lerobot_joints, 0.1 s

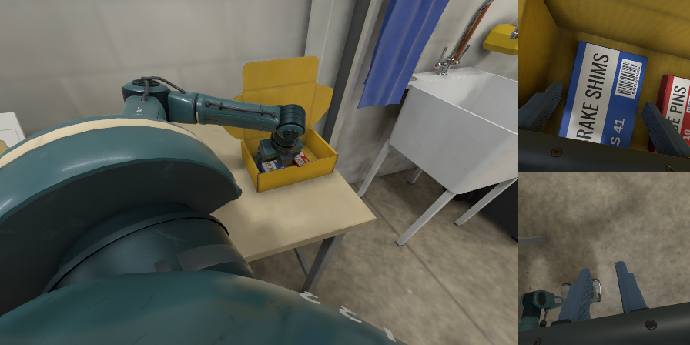R joints 125 74 -119 119 93 -82 42, 410 -331 149, 18 1 -98, 2 -100 0, 29. L joints 61 77 -73 116 57 -91 114, 401 433 29, 13 38 -92, 96 -29 1, 95. Torso joints 326. Base. Head 54 44. Camera 78 67 458, 42 58 -69, 81 -59 0
{"right_j1.pos": 124.7, "right_j2.pos": 74.1, "right_j3.pos": -118.8, "right_j4.pos": 119.3, "right_j5.pos": 93.3, "right_j6.pos": -81.9, "right_j7.pos": 42.1, "right_grip.pos": 26, "left_j1.pos": 60.9, "left_j2.pos": 76.6, "left_j3.pos": -73.0, "left_j4.pos": 116.1, "left_j5.pos": 57.0, "left_j6.pos": -91.4, "left_j7.pos": 113.9, "left_grip.pos": 86, "t1.pos": 326.3, "forward.pos": 0.0, "left.pos": 0.0, "turn_left.pos": 0.0, "pan.pos": 54.0, "tilt.pos": 44.0}

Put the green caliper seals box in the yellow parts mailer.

{"right_j1.pos": 124.7, "right_j2.pos": 74.1, "right_j3.pos": -118.8, "right_j4.pos": 119.3, "right_j5.pos": 93.3, "right_j6.pos": -81.9, "right_j7.pos": 42.1, "right_grip.pos": 26, "left_j1.pos": 65.1, "left_j2.pos": 76.8, "left_j3.pos": -69.0, "left_j4.pos": 119.5, "left_j5.pos": 61.6, "left_j6.pos": -99.0, "left_j7.pos": 113.6, "left_grip.pos": 86, "t1.pos": 326.4, "forward.pos": 0.0, "left.pos": 0.1, "turn_left.pos": 0.0, "pan.pos": 53.9, "tilt.pos": 44.0}
